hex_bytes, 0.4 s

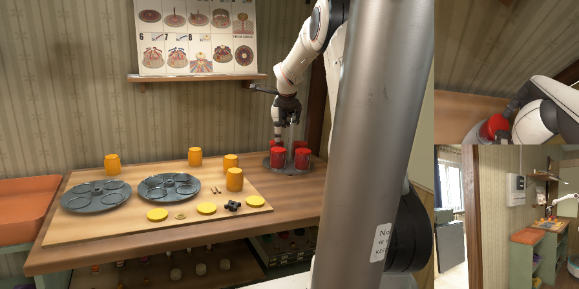R 243 341 1104, 0 100 0, 25 0 97, 15, tips 22 40 177, 22 90 178, 9 63 93, -15 60 82, -31 58 74. Base. Camera 443, 0 32 95, 100 -1 0

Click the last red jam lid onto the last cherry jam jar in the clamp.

800800800800800800D847FF79B8167F986F81080280D85980A7EF8618027F185F800800800
